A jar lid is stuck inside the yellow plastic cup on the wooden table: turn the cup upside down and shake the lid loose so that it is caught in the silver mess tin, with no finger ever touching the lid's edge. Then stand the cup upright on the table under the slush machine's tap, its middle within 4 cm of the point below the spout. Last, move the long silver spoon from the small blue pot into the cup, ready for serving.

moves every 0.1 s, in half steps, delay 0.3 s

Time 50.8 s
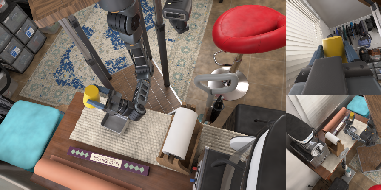C563 R410689342418446517518504598065e464746419

R522288496500484551500
R536162495504484584500
R539192496506494583500
R512430504502500523500
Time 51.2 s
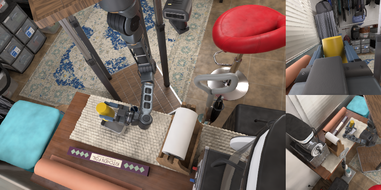C563 R408706343411459520521502598065e465746419

R478690510497502452500e531496535
R465830509496512416500e530496529
R466816511498522417500e505500492
R493566505499506481500e498500494
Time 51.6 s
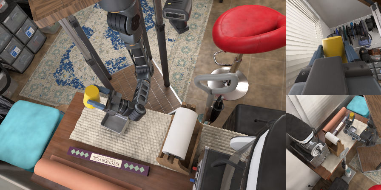C563 R410689342418446517518504598065e464746419

R520288497500484551500e500500506
R536158495505482586500
R538190498506494583500
R512430504502500521500
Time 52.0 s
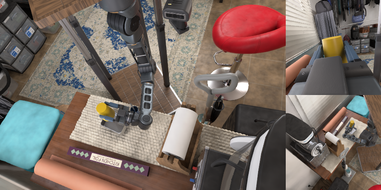C563 R408706343411459520521502598065e465746419

R479688508497502452500
R465834509497512415500e529496530
R468814510499522419500e508498493
R493566505499506481500
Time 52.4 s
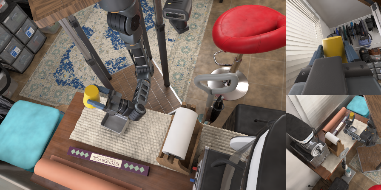C563 R410690342418446517518504598065e463746419

R520290497500484551500
R537158496503484587500
R540188498506494583500
R511434502503500520500
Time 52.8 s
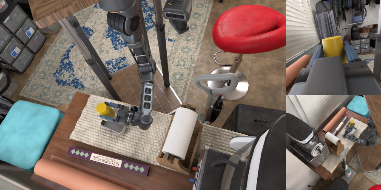C563 R408706343411459520521502598065e465746419

R478690509497502452500e531498535
R465830509496512416500
R468814512497522420500
R493564505499506481500
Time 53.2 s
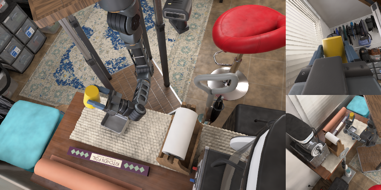C563 R410690342418446517518504598065e464746419

R517316500499486543500
R522302502499484548500
R512418504
R503484501502498506500
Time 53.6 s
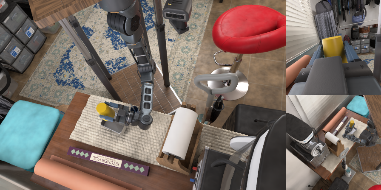C563 R408707343411460521521502598065e465746419

hold
R501498502501500502500
R496524501500502496500
R479654502500512461500
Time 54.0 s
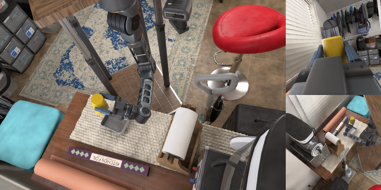C563 R410697343414452518518503598065e465746420

R472744504500522438500
R494558502499506485500e503500492
R515340501500486539500
R504454505498496507500
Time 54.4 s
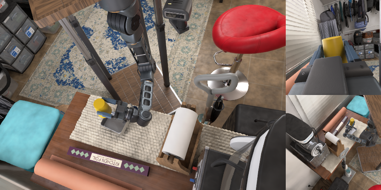C563 R407724343407473525526498596065e464746418

R484656508499514460500
R496542501501504491500
R517336500501486540500
R503454503499496509500
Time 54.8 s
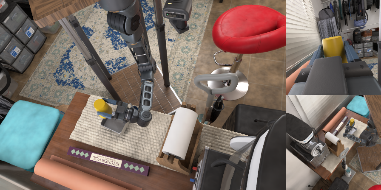C563 R406725344407474525526499596065e464746418

R483658506500514461500
R496540501502504493500
R517338500501488540500e508498510
R504458505498498507500e507498502
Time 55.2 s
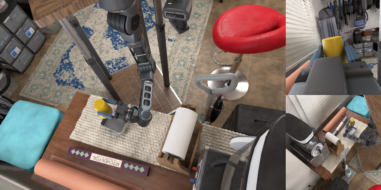C563 R406724344407474525526499596065e464746418

R483656506499514460500e497502486
R496542501501502491500e499502498
R517334500499486543500e504500511
R504454505499496509500
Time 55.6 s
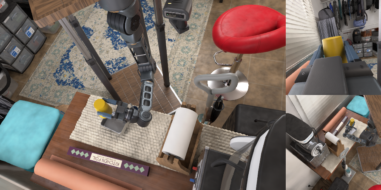C563 R406725344407474526527498596065e464746418

R483658506499514460500
R496544501501504491500
R517338500501488540500
R504456505499496509500
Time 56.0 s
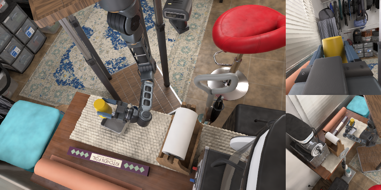C563 R406724344407474525526499596065e464746418

R483656506500514461500
R496542501501504491500
R517338500501486540500e508498510
R504458505499496509500e508498505
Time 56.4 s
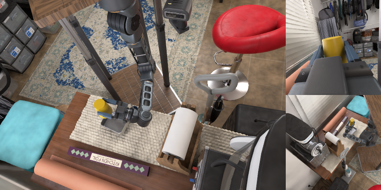C563 R406724344407473525527499596065e464746418

R483656506500514461500e499500485
R496542501501504491500
R517338500501486540500
R504452505499496509500
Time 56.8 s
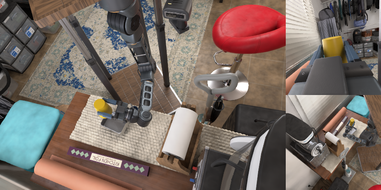C563 R406725344407473525526499596065e465746418

R483658506499514460500
R496542501501504491500
R517336500501486540500
R504454505499496509500
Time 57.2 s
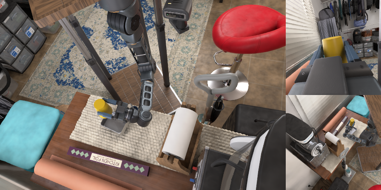C563 R406725344407474525527499596065e464746418

R483660506499514460500
R496542501501504491500e504500494
R517336500501488540500e510498509
R504458505499498509500
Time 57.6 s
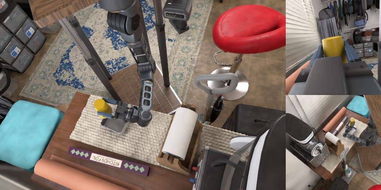C563 R406725344407474525526499596065e464746418

R483660506499514460500
R496542501501502491500
R517334500501486540500
R504456505499496509500
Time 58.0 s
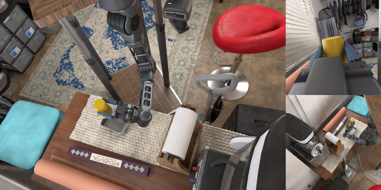C563 R406725344407474526527499596065e464746418

R483660506500514461500
R496542501501504491500
R516338498501488540500e508500510
R504454505499496509500
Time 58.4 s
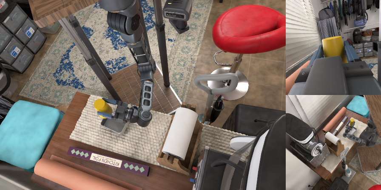C563 R406725344407473525526499596065e464746419

R484662508499514460500
R496542501501504491500
R516338498501486540500
R504454505499496509500
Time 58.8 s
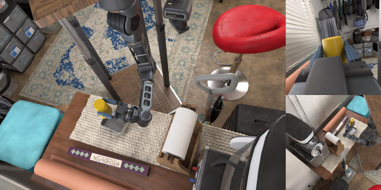C563 R407724344407474525526499596065e464746418

R484656508499514460500
R496540501501504491500
R518314497501484547500e508498510
R522302502500484549500
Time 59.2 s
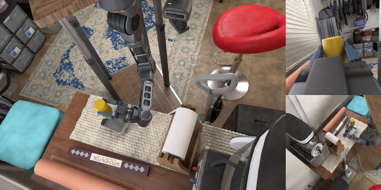C563 R406724344407474525526499596065e464746418

R513414506500494523500
hold
hold
R479654502500512461500
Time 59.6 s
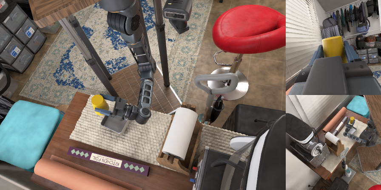C563 R410697343414452518518504598065e465746420

R470758505500522434500
R493568505501506485500
R515340501500488539500
R504454505498498507500
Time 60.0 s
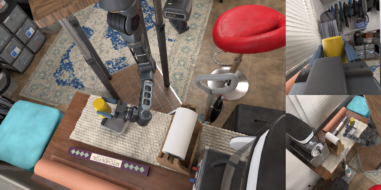C563 R407724343407473525526499597065e464746419

R483654506499514460500
R496540501501502491500e505500496
R517338500501486540500e511498511
R504456505499498509500e505498502
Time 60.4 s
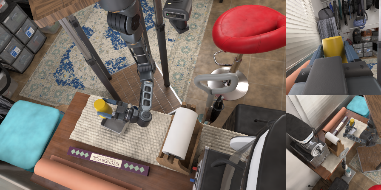C563 R406725344407474525527499596065e463746418

R483656506500514461500
R496542501501504491500
R517334500499486541500
R503456503499496509500
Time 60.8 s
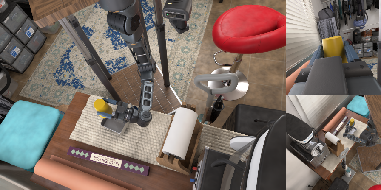C563 R406725344407474525527498596065e464746418

R483658506500514461500
R496544501501504491500
R517338500501486540500
R504454505499496509500e508500503
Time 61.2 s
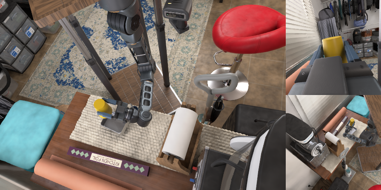C563 R406724344407473525527499596065e464746418

R483656506499514460500e501502485
R496540501501504491500
R517336500501486540500
R504458505499496509500
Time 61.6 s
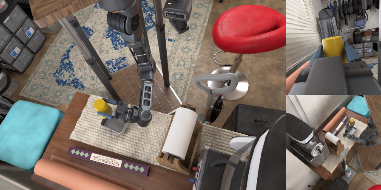C563 R406725344407474525527499596065e464746418

R483658506500514461500
R496544501501504491500
R517338500501486540500
R504456505499496509500
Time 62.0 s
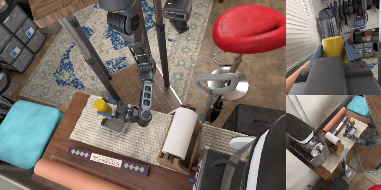C563 R406725344407473525526499596065e464746418

R483656506500514461500
R496544501501504491500e504500494
R517334500501486540500e510498509
R504458505498498507500e505498502
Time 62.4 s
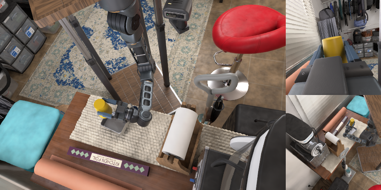C563 R406725344407474525526499596065e463746419

R483658506499514460500
R496542501501504491500
R517336500501486540500
R504454505499496509500
